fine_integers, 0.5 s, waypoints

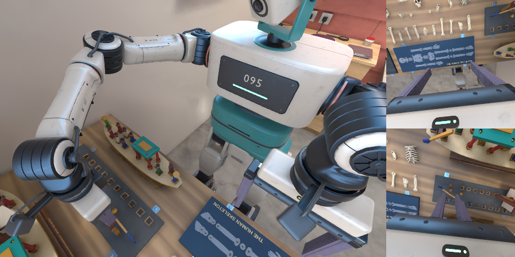R 568 -131 150, -2 0 -100, 6 -100 0, 28. L 371 190 266, 0 0 -100, 0 -100 0, 128. Base. Camera 560 134 644, -55 -42 -72, -63 78 3
56823,-13125,14998,31366,932,-317,2777,37081,18987,26607,-31408,-16,-10,12800,0,0,0

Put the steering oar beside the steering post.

57622,-12897,10964,31393,-26,-12,2777,37050,18956,26626,-31419,-16,2,12800,-4,-7,-3
